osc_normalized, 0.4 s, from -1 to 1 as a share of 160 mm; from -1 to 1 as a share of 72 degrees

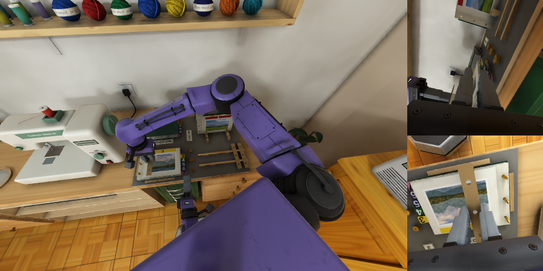R 477 27 864, 0 0 -100, 41 91 0, 20. L 324 -80 814, 92 -40 0, -4 -8 -100, 14. Base. Head -31 54. Camera 112 -38 1425, 50 -31 -81, -52 -85 0

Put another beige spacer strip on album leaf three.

[0.029, 0.034, -0.007, 0.000, 0.000, 0.000, 0.75, -0.002, 0.002, 0.000, 0.000, 0.000, 0.000, 0.71, 0.000, 0.000, 0.000, 0.000, 0.000]
